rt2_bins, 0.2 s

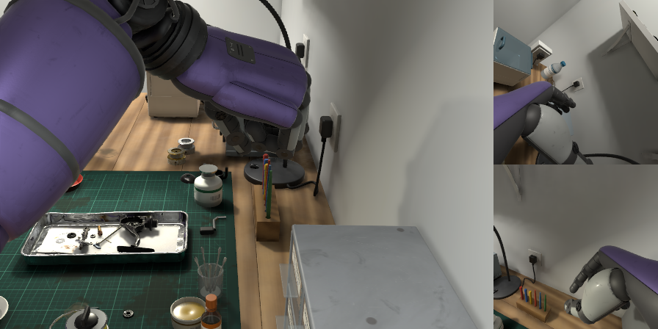R 868 16 252, 9 46 -88, 99 7 13, 7, tips 26 58 218, 30 105 219, 8 77 130, -17 70 115, -37 68 104. L 739 523 331, 92 -40 -1, -37 -85 37, 168, tips 26 18 216, 37 -182 218, 7 -183 219, -22 -184 213, -49 -181 180. Camera 818 -739 563, 4 91 -42, 100 -3 3

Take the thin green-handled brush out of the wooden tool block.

0 133 141 124 119 130 134 242 128 128 128 128 128 128 128 128 128 128 128 128 128 128 128 128 128 128 128 128 128 0 128 128 128 128 128 128 128 128 128 128 128 128 128 128 128
